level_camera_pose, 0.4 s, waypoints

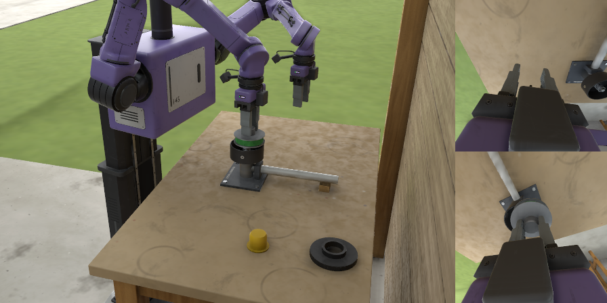R 61 545 1241, 0 100 -1, -49 -1 -87, 31. L 236 549 1478, 0 100 0, -49 0 -87, 45. Base. Camera 1583, 0 44 90, 100 0 0
R515636560500600499451499413031 L559637619500600500451500413045 B500500500

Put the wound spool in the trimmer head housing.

R514639570500600500451500413021
